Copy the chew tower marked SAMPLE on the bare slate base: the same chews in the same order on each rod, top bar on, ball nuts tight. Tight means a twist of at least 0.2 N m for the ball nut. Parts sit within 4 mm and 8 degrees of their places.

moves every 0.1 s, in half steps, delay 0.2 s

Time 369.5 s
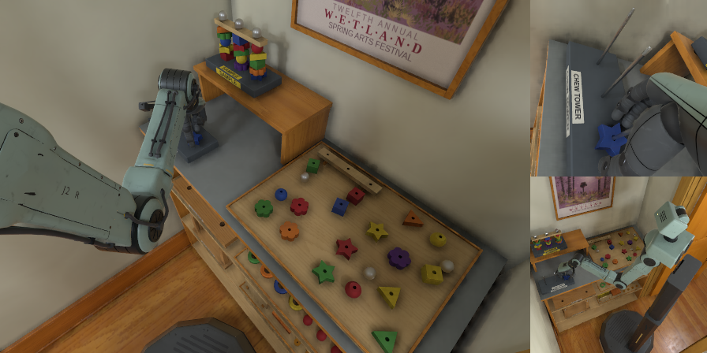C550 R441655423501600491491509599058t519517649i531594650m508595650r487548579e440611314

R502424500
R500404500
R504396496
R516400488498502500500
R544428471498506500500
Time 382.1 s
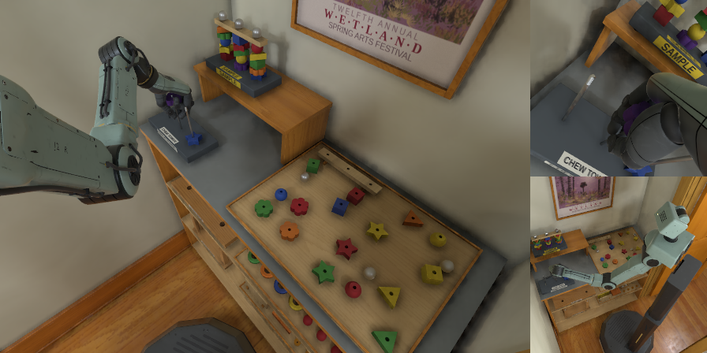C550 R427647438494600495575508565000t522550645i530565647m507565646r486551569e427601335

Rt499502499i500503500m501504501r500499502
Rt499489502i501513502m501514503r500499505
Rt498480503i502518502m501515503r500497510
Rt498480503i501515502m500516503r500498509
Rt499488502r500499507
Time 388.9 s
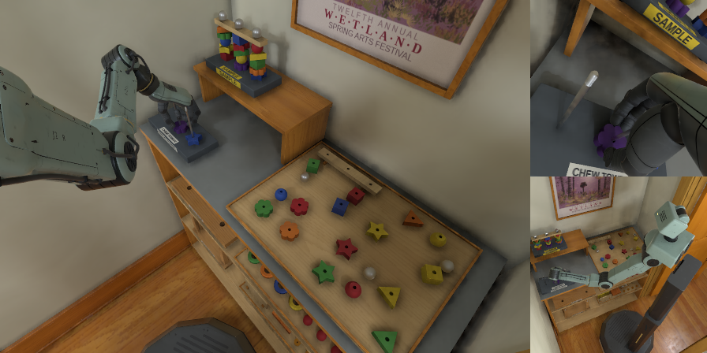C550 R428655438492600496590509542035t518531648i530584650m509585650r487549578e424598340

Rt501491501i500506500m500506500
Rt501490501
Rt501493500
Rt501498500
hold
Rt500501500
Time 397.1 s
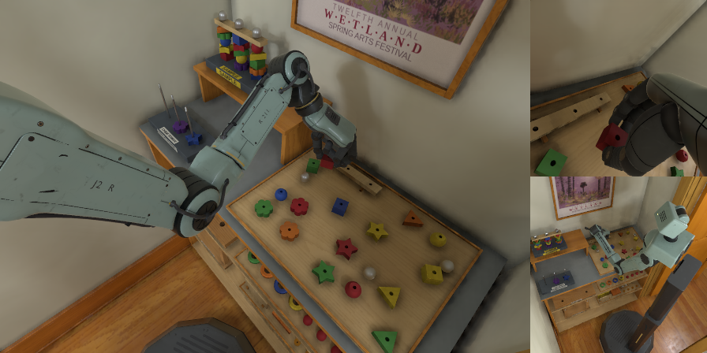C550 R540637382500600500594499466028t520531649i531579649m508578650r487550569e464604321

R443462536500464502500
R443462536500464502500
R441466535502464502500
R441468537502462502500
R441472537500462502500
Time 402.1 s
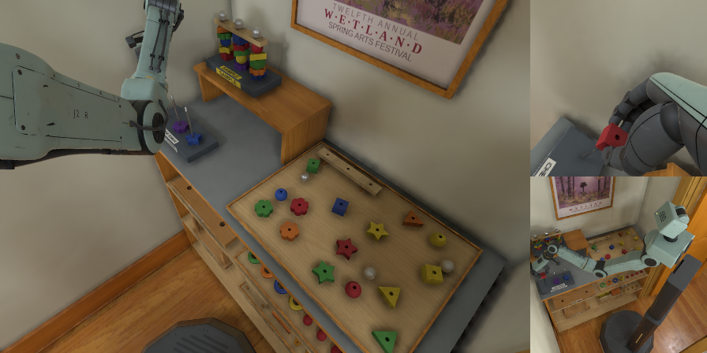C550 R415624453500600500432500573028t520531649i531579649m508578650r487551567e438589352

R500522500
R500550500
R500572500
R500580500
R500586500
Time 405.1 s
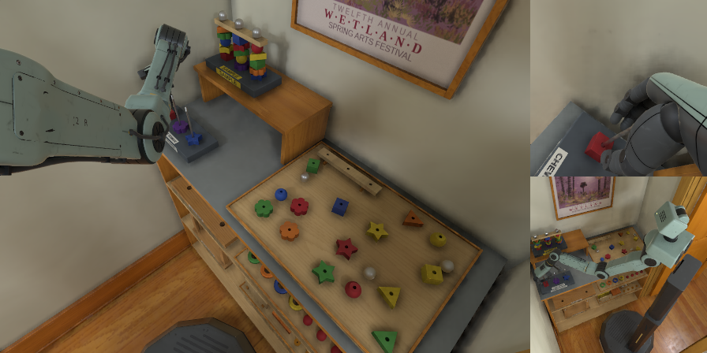C550 R415639453500600500432500573041t520526649i531585650m508586650r487548580e438591349

R528412469498504500500
R548434447498508500500
R563464429498508500500
R570488420498510500500
R572502420496510502500
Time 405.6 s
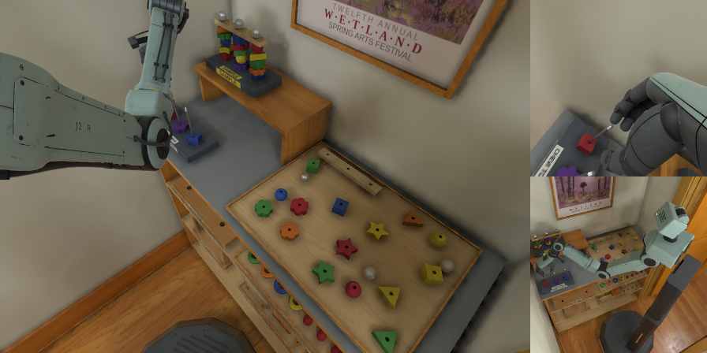C550 R423619445501600501435499576041t520526649i531585650m508586650r487548580e440593346

R572508420496510502500
R572514420498510500500
R570518420498510500500
R570522420496510500500
R570526420496510500500
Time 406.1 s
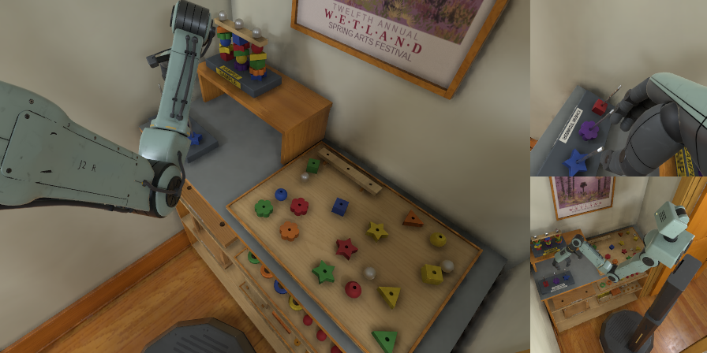C550 R442620423500600501443499582041t520526649i531585650m508586650r487548580e446604329

R572530422498510500500
R570530422498510498500
R570530422498512498500
R570530422498512500500
R570530422498510500500
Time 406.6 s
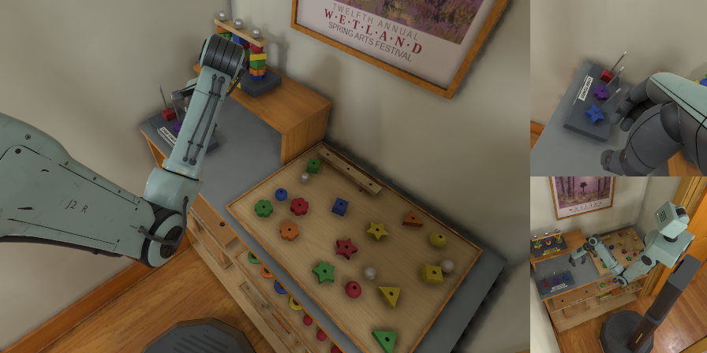C550 R463628399500600501453499588041t520526649i531585650m508586650r487548580e448612307

R570530422498510500500
R570530422498510500500
R570530422496510498500
R570530422496510498500
R570530422498510500500
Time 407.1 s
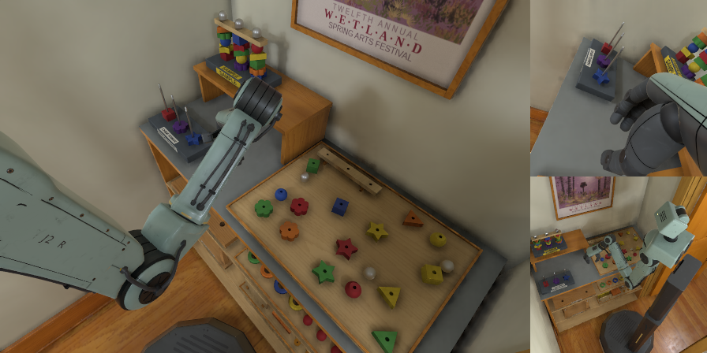C550 R481635379499600501461499592041t520526649i531585650m508586650r487548580e447614295

R570530422498510500500
R568530421498510500500
R570530422498512498500
R570530422498512498500
R565528427498510500500
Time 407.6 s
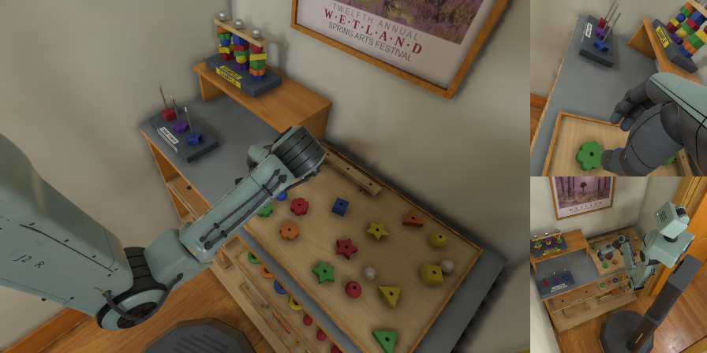C550 R500642358499600501470499595041t520526649i531585650m508586650r487548580e445615288

R558528434496508500500
R542532455496506498500
R523534475
R507522489
hold
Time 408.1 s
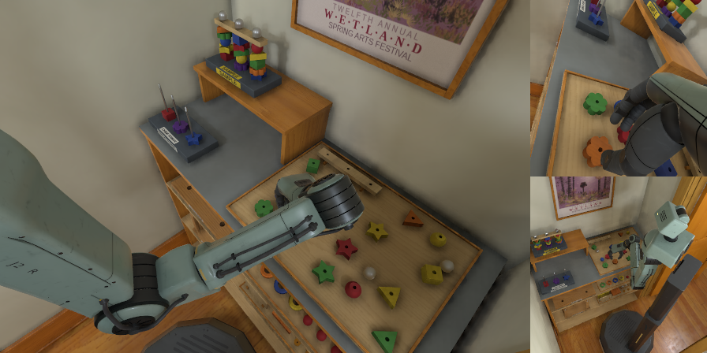C550 R515652341500600501478499597041t520526649i531585650m508586650r487548580e447615286

hold
hold
R500524500t500498500i500502500m500502500
R500548502t500495500i500506500m500505500
R498552502t500492500i500509500m500508500
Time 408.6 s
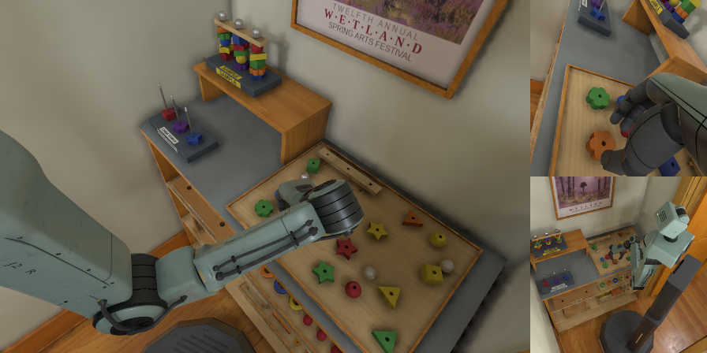C550 R515654341500600500478500597041t520526649i531586650m508587650r487548580e447615286

R500544500t500492500i500508500m500507500
R500526498
hold
hold
hold
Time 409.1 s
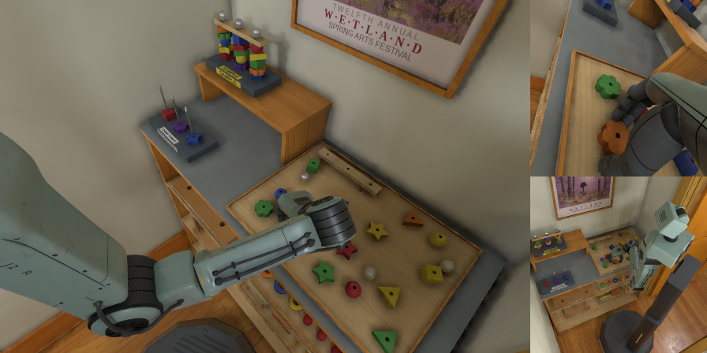C550 R515664341500600500478500597059t520517649i531595650m509595650r487548580e445615285

Rt500503500i500498500m500498500
Rt500507500i500495500m500494500
hold
Ri500495500m500494500
Rt500503500i500495500m500494500
Rt500503500i500495500m500494500
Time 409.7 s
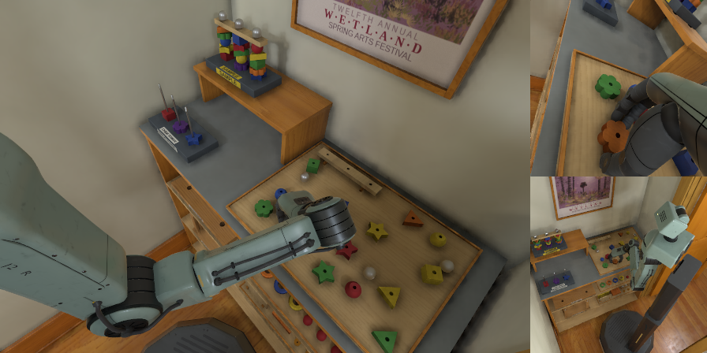C550 R515664341500600500478500597048t520523649i531590650m508589650r487548580e445615285

Rt500503500i500495500m500494500
Rt499500500i500499500m500499500
Rt500509498i499497499m500497498r500500499
Rt501518496i499493498m499493497r500500496
R500496500t502524495i499489498m499490497
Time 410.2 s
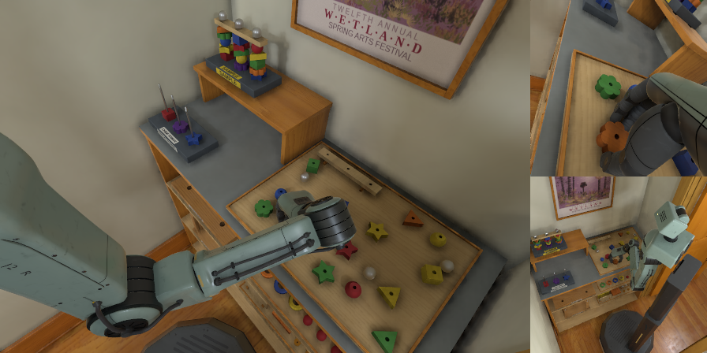C550 R515664341500600500478500597042t519524649i531587650m508584650r487548579e445615285

R498476502t502521495m500490497r500500496
R493456509t502520496i498488498m500489497r500500497
R476448531500506500500m500488496r500500497
R456450553500510500500r500501497
R442458568500514500500t501520495i498490498r500501497
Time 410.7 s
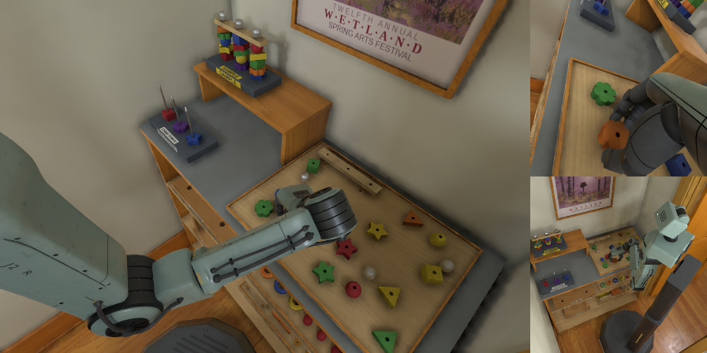C550 R513657342500600500478500598037t520528648i532585650m507583650r487548574e445615286

R435462575502516502500
R432466579502516502500m501489496r500501497
R434466579502514500500
R434466579502514500500
R434466579502516500500r500502499
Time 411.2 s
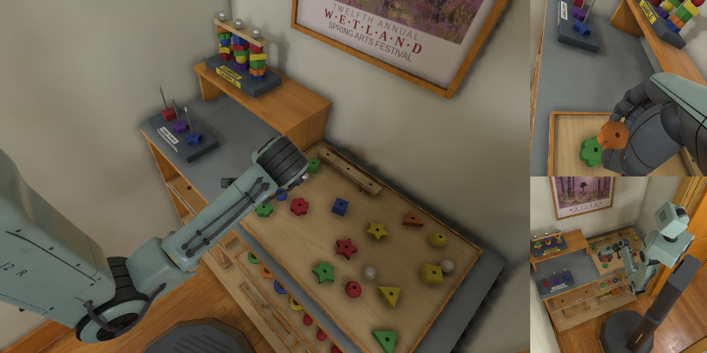C550 R495645364500600499494501600037t520528648i532584650m507583650r487550569e439616284

R434466579502516500500
R434466579502516500500
R434466579504516500500
R434466579504516502500
R434466579502514502500
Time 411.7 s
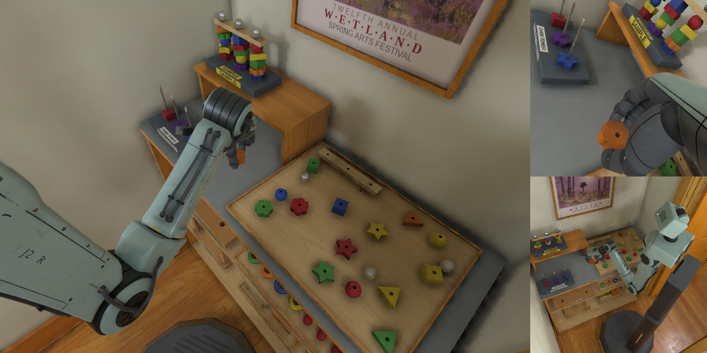C550 R478636384501600499508501600037t520528648i532584650m507583650r487552568e439616287

R434466579502514500500
R434466579502516500500
R435466577502516500500
R437466573500514500500
R444470566500512500500
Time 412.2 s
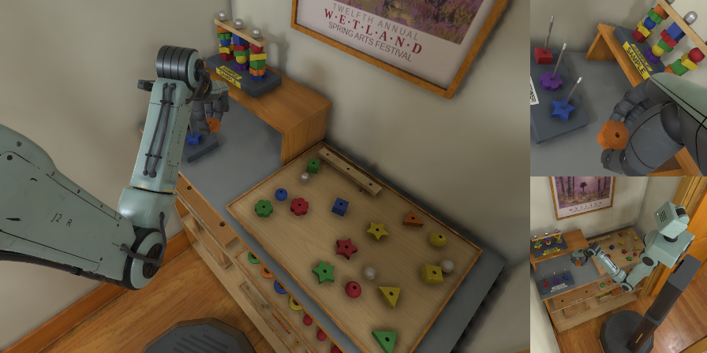C550 R458626408500600500524500597037t520528648i532584650m507583650r487552568e441613306

R456476553502510500500
R470482537502506502500
R486490518t500520495i497490497r500500499
hold
R500500500502500500500
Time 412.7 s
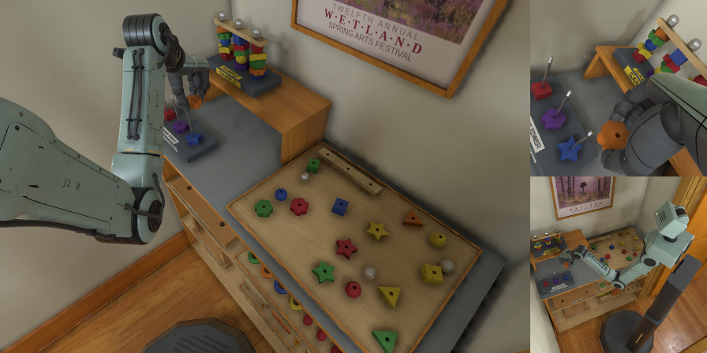C550 R448620421500600500532500595037t520528648i532584650m507583650r487552568e438610318

hold
R496500500
R483502504
R471504511
R471508511
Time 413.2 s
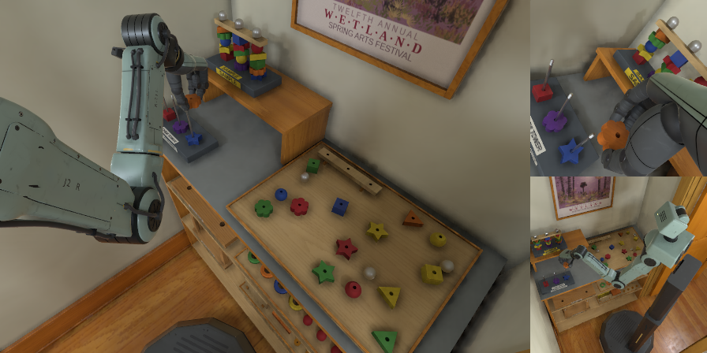C550 R447621421500600500532500595037t520528648i531584649m507583650r487552567e438609318

R479514506
R490518501
R498516500
R500514500
R500514500
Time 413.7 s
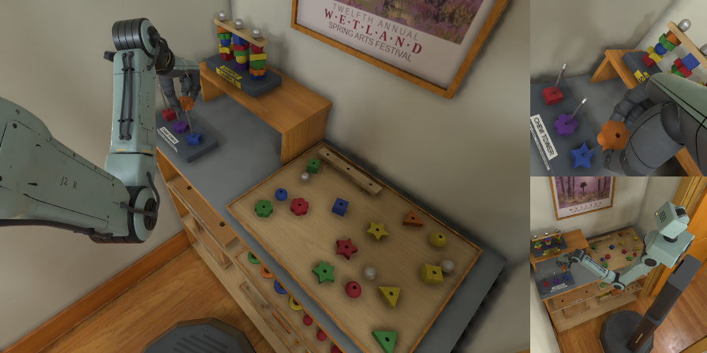C550 R441624423500600500532500595037t520528648i531584649m507583650r487552567e436609318

R500510500
hold
hold
hold
R500520500
R500544500t499520495m501489496
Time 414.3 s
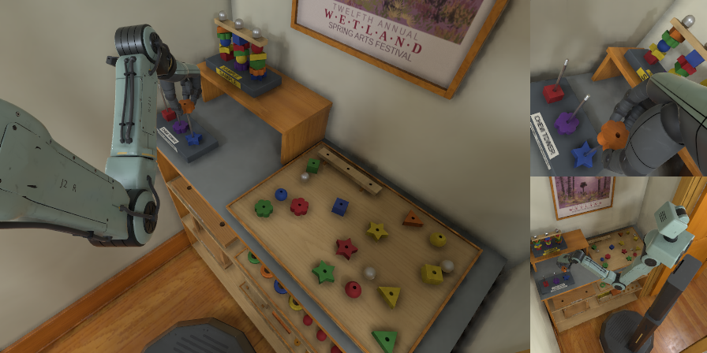C550 R441626423500600500532500595037t520528648i531584649m507583650r487552567e436610317

R500564500
R500572500
R500576498
R500574500
R500562500
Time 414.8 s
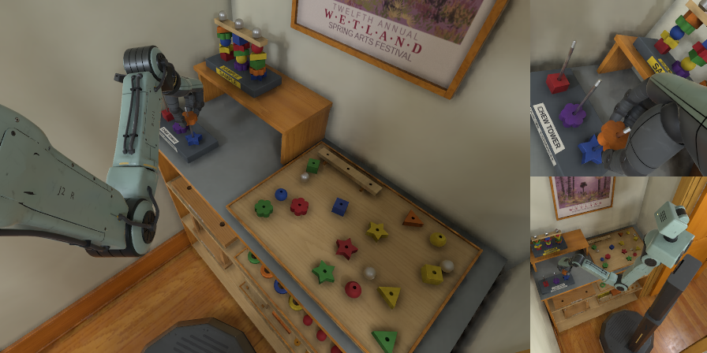C550 R441641423500600500532500595037t519528648i531584649m507583650r487552567e436612311

R500544500
R500522500
hold
R500500498
hold
